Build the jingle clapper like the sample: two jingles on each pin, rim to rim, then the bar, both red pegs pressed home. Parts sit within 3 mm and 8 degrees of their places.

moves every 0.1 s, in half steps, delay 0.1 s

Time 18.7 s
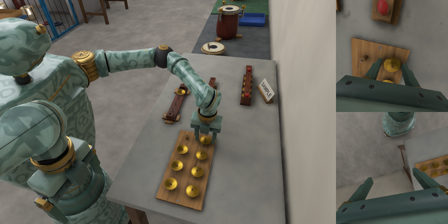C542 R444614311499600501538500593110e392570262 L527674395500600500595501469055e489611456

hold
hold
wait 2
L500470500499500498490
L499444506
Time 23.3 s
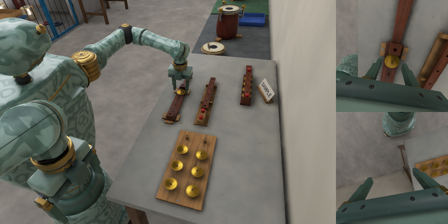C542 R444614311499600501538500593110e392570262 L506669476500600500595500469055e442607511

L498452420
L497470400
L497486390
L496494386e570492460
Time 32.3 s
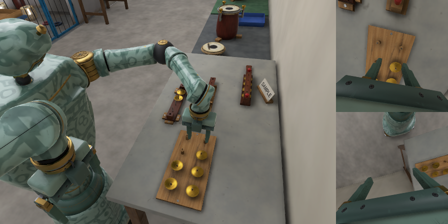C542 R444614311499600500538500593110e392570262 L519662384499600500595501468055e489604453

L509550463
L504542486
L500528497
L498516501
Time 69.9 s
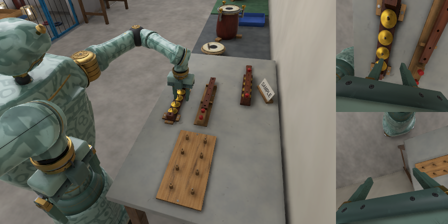C542 R444614311499600501538500593110e392570262 L508662450500600500595500468046e458607502

L584500558
L584504558e531494475
L587508559
L583510557
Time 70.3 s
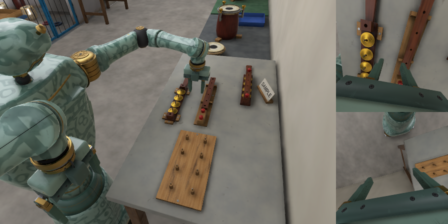C542 R444614311499600501538500593110e392570262 L526662462499600499595501468046e463606498

L566520545
L546526532
L524522517
L508514507
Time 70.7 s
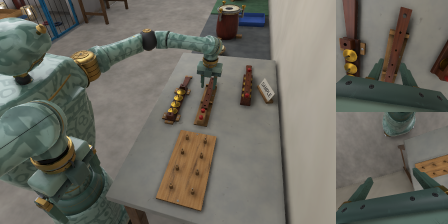C542 R444614311499600501538500593110e392570262 L541665472500600499595500468046e471608490

L501506502502500499500
hold
hold
hold
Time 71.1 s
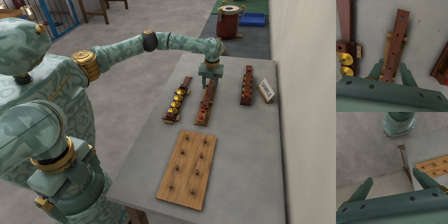C542 R444614311499600501538500593110e392570262 L542667473500600500595500468046e471608490

hold
L496504498500498500500
L496508498
L496508498500498500500
L496508498
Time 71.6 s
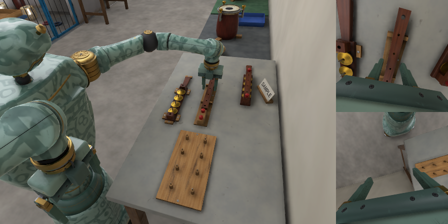C542 R444614311499600501538500593110e392570262 L542668472500600500595500469046e471609490

L497514500
L498520501
L500520500
L500514500
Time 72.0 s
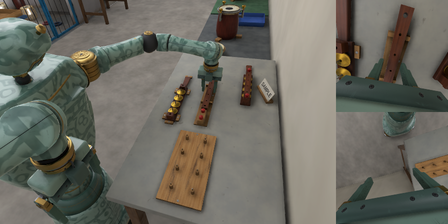C542 R444614311499600501538500593110e392570262 L541672472500600500595500470046e471610490

L500508500
L499506498
hold
hold
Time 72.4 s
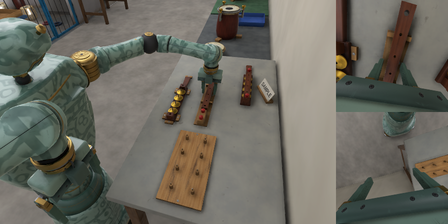C542 R444614311499600501538500593110e392570262 L541674472500600500595500470046e471611490

L498498501500500500460
L498498501500500500460
L498498501500500500460
L500498500500500500490
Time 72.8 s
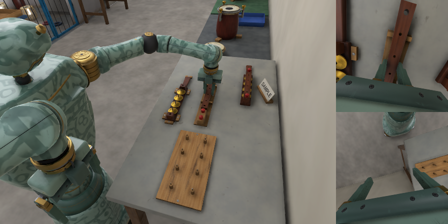C542 R444614311499600501538500593110e392570262 L541674472500600500595500470027e471611490

L500498500500500500490
L500498500500500500490
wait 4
L497470500
L493444498
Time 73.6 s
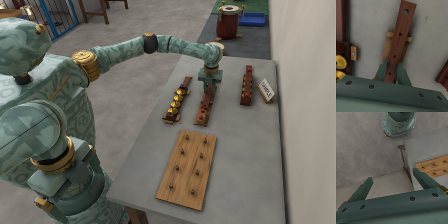C542 R444614311499600501538500593110e392570262 L541674472500600500595500470027e471611490

L473442491
L445458482
L423474477
L412486473
